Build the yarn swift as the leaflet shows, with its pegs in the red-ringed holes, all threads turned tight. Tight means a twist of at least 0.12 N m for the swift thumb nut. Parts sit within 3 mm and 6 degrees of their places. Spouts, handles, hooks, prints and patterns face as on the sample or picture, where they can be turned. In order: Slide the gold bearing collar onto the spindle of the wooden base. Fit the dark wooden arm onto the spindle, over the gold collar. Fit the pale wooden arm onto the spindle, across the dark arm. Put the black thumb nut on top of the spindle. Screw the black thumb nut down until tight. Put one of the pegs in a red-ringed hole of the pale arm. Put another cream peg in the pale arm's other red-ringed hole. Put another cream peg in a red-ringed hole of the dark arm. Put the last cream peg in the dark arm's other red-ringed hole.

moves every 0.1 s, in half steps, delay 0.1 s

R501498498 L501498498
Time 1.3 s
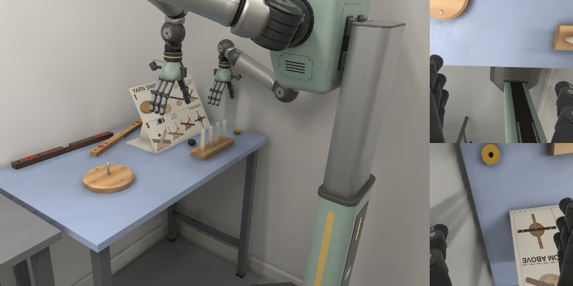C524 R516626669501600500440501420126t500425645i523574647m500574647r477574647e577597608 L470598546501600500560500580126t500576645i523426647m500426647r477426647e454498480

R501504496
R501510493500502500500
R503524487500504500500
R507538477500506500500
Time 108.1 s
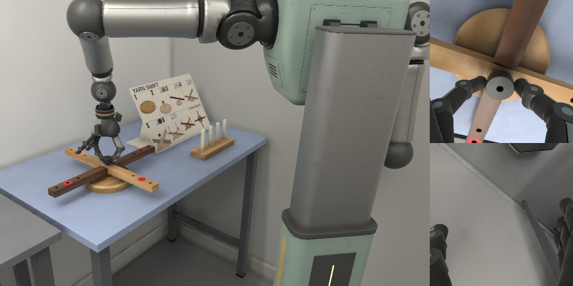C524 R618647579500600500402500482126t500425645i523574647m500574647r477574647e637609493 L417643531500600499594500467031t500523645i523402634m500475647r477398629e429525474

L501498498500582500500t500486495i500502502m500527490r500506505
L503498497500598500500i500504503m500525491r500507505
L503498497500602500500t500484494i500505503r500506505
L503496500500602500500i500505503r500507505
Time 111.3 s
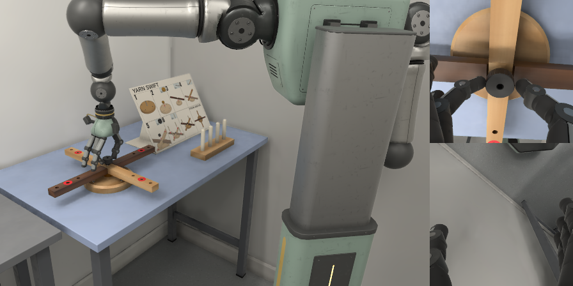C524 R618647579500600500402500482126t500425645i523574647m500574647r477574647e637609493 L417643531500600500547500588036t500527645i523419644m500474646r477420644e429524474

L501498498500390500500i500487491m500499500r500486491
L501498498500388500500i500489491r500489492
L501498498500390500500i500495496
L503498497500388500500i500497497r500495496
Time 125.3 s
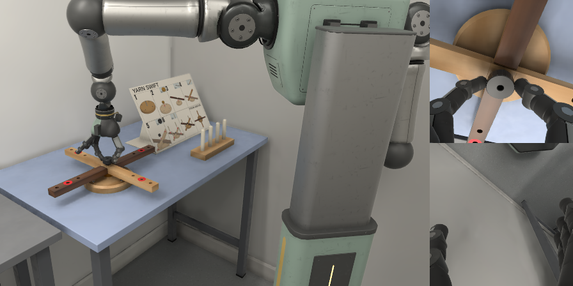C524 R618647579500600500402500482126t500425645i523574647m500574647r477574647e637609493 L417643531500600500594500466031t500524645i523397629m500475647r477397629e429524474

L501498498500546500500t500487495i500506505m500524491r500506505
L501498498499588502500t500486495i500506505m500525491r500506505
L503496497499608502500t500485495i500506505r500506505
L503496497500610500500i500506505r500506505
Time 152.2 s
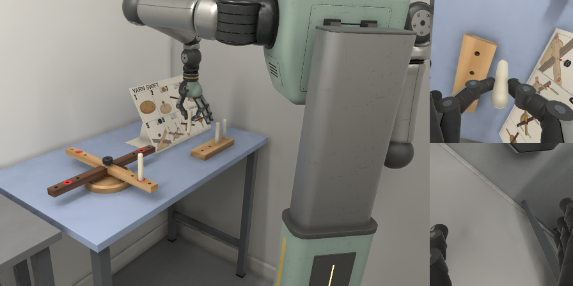C524 R618647579500600500402500482126t500425645i523574647m500574647r477574647e637609493 L476624591501600500405500532010t500514644i523415642m500487646r477419644e442521531

L407488461500500500500
L406490460
L403488460
L406492460i500502501
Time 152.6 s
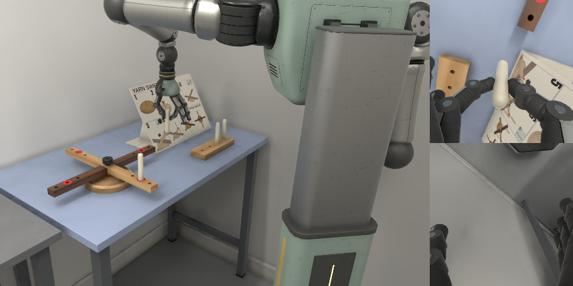C524 R618647579500600500402500482126t500425645i523574647m500574647r477574647e637609493 L455622583501600500405501532010t500514644i523419644m500487646r477422645e434520516

L407494461500500500500
L407494461
L407494461
L406494460
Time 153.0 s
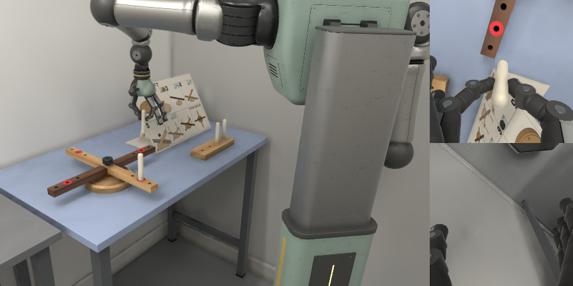C524 R618647579500600500402500482126t500425645i523574647m500574647r477574647e637609493 L437621575502600500405501533010t500514644i523420644m500487646r477422645e431521507

L406496460e490498468
L407498461e494496476
L407498461502500501500e496500480
L406498460e499506489
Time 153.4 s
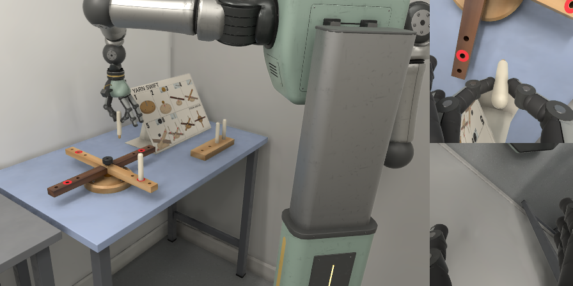C524 R618647579500600501402500482126t500425645i523574647m500574647r477574647e637609493 L416621567502600500405501533010t500514644i523420645m500487646r477422645e430521500

L409500462500500500500e499502504
L410506461
L418510464
L435514471
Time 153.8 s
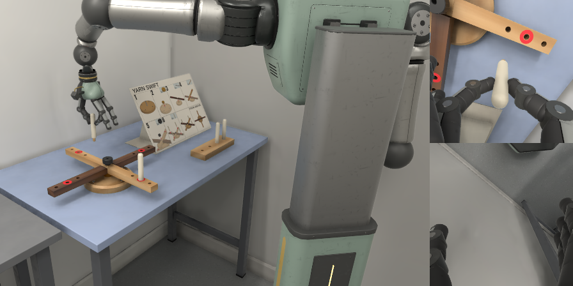C524 R618647579500600501402500482126t500425645i523574647m500574647r477574647e637609493 L395622558502600501405502533010t500514644i523420645m500487646r477422645e430522499

L454516480
L478518489
L495516496
L503508497
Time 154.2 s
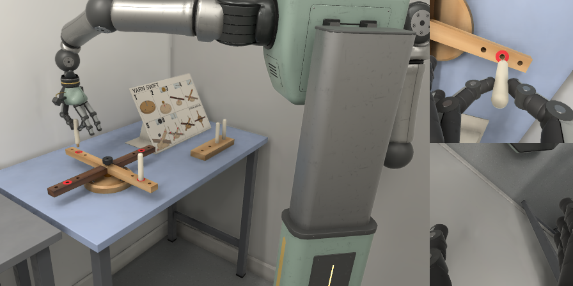C524 R618647579500600500402500482126t500425645i523574647m500574647r477574647e637609493 L384626554502600501406502533010t500514644i523420645m500487646r477422645e431525504

hold
hold
hold
hold
L504500498
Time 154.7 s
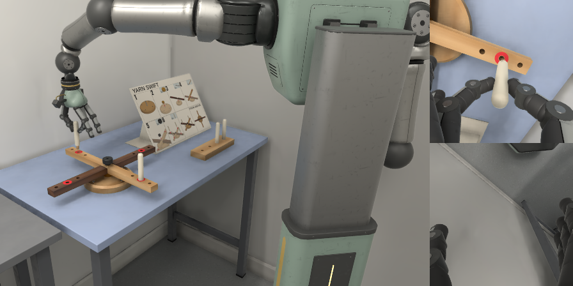C524 R618647579500600500402500482126t500425645i523574647m500574647r477574647e637609493 L384627553502600501405501533010t500514644i523420645m500487646r477422645e431525504

L505504497
L507506495
L505508497
L504508498
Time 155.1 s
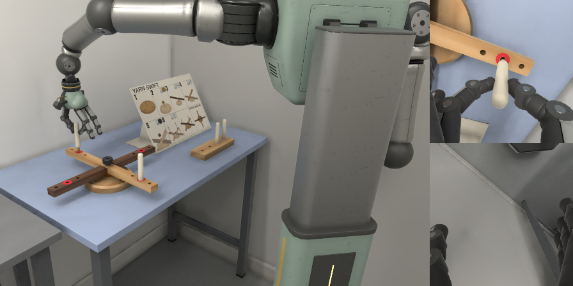C524 R618647579500600500402500482126t500425645i523574647m500574647r477574647e637609493 L384629553502600501405501532010t500514644i523420645m500487646r477422645e431525504

L501508498501500498500
L498508499500500497500
L498506499497502495500
L496506502495500490500
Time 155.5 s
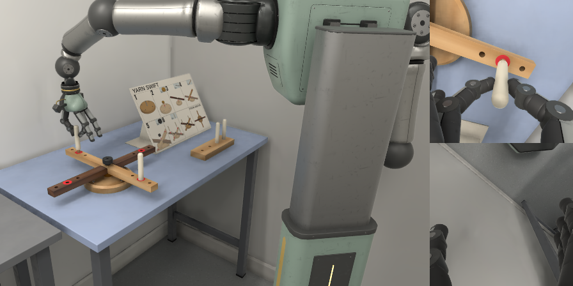C524 R618647579500600501402500482126t500425645i523574647m500574647r477574647e637609493 L384631553504600500406504533010t500514644i523420645m500487646r477422645e432527508

L496506502495500490500
L497506503496500492500
L499506502497500495500e534546563
L502506501e525536542
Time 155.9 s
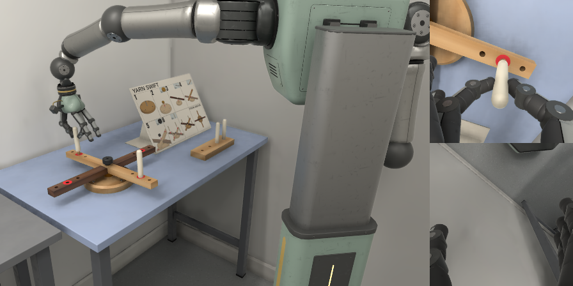C524 R618647579500600501402500482126t500425645i523574647m500574647r477574647e637609493 L382633554511599497406512532010t500514644i523420645m500487646r477422645e437535521

L504508498e511520518
L504508495500500500500e505512507
L504510495e505512507
L504512498e505510504
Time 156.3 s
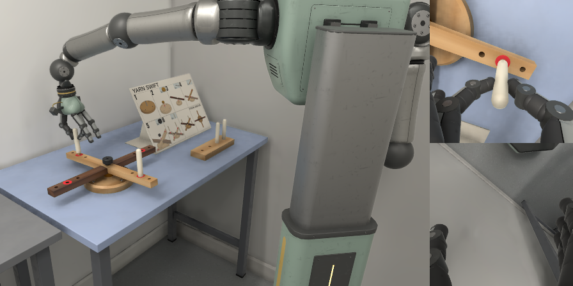C524 R619647579500600501402500482126t500425645i523574647m500574647r477574647e637609493 L382635554511599496406512532010t500514644i523420645m500487646r477422645e439537523

L504514498
L504514498
L503514497
L503514497
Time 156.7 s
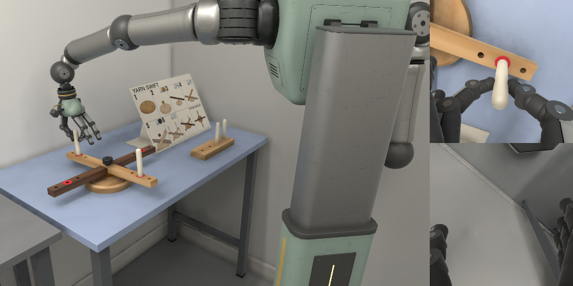C524 R619647579500600500402500482126t500425645i523574647m500574647r477574647e637609493 L383637554512599496406512532010t500514644i523420645m500487646r477422645e439538524

L504514495
L504514495
L503498497
hold
